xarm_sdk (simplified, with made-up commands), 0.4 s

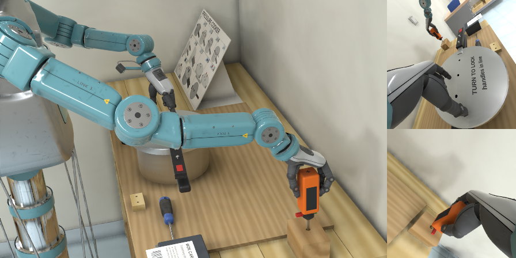R 626 -445 184, 0 0 -100, 99 -11 0, 36, tips 15 22 124, 20 72 125, 3 73 125. L 445 135 175, 0 0 -100, -39 92 0, 58, tips 15 3 124, 15 -96 126, 6 -43 74. Base. Camera 34 -1503 994, 26 85 -46, 94 -33 -7
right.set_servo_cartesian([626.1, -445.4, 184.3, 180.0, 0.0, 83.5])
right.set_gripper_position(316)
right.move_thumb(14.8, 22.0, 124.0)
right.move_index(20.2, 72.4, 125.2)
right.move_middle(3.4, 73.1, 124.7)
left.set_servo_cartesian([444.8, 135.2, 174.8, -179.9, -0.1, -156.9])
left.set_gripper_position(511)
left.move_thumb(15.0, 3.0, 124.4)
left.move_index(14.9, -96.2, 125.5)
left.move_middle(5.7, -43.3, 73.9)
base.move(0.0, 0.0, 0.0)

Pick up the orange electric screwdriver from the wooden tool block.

right.set_servo_cartesian([626.4, -445.2, 238.7, 179.9, 0.0, 83.5])
right.set_gripper_position(186)
right.move_thumb(19.0, 57.7, 110.8)
right.move_index(19.9, 45.5, 116.2)
right.move_middle(3.9, 62.4, 121.5)
left.set_servo_cartesian([444.3, 135.3, 175.1, -179.8, -0.1, -156.9])
left.set_gripper_position(510)
left.move_index(15.7, -96.0, 125.6)
left.move_middle(5.7, -43.3, 74.1)
